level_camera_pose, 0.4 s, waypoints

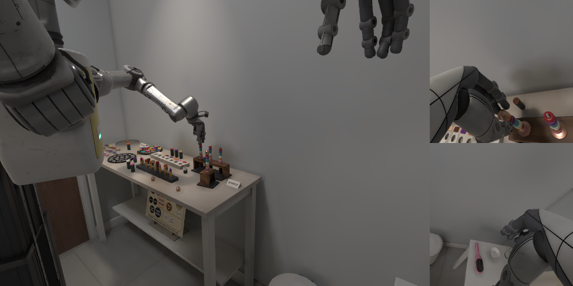R 199 -39 359, 0 100 0, 91 0 42, 104, tips 9 -10 133, 25 112 135, 7 113 135, -11 113 131. L -87 326 1195, 1 100 -1, -21 -1 -98, 19, tips 16 -33 134, 26 -68 135, 7 -69 135, -11 -44 63. Base. Camera 1298, -1 27 96, 100 2 0
R550490340500600500591500542104t500500500i500500500m500500500r500500500 L478582549501600499479499402019t500500500i500500500m500500500r500500500 B500500500

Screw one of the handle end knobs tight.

L479581549500600500561500421013t501497500i500503500m500502500r500501508
